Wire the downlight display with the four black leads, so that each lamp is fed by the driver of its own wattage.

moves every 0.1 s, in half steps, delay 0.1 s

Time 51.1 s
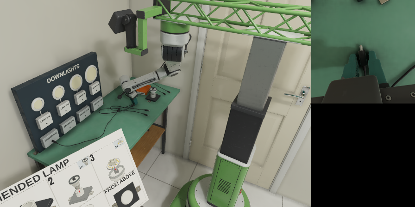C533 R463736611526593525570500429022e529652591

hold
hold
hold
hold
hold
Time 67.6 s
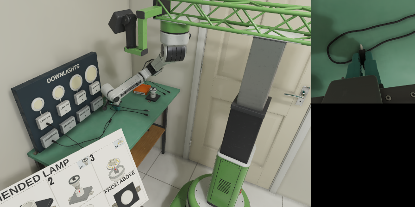C533 R433732584515591540594500465011e500650590

R495438494492472500500e511458533
R495442490490468497500
R492446485490466497500
R489448480492466500500
R486452477492466500500e496462520
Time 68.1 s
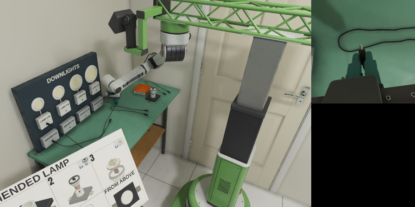C533 R432717582507593536599497489011e503640597

R483454472494464498500
R482456468494464498500
R482458463494464500500
R480460463496464501500
R478462462496464501500e481468509
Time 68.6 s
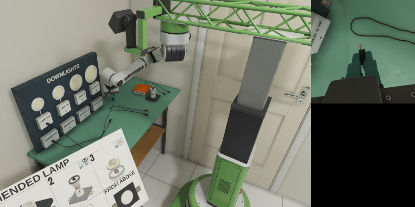C533 R428705575496595531597497522011e501632601

R478462462498466501500
R478462460498466501500
R479462458498464501500
R478462462499464504500
R476462462501464504500e478468504
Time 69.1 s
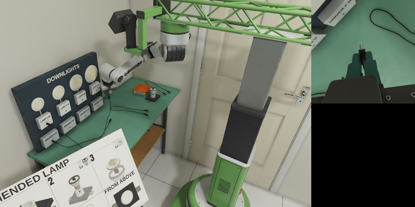C533 R422695564486596525585499552011e496625603

R476462462501464502500e476466503
R474460467501464502500e477466501
R473462473501464504500e484466504
R466470488503466505500
R460482501503468505500
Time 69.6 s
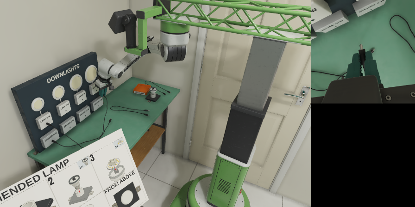C533 R415685556475595520563501577011e490616603

R448506507503474505500
R437524508503482503500
R444530506502490501500
R460524503e475508486
R481512501e486504492
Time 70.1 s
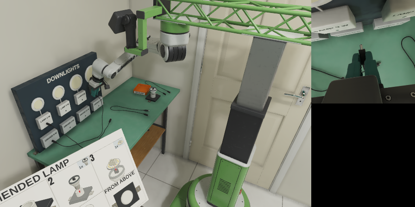C533 R401687557469594517546500589011e484615601

Re498500499
R500500500
hold
hold
R496504493
R488510484
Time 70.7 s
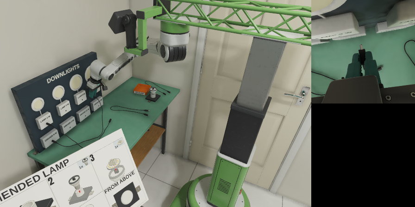C533 R399688557469594516546500589011e482615600

R478516475
R472518469
R471518472e466512475
R473514479e471508479
R477508493e484502489
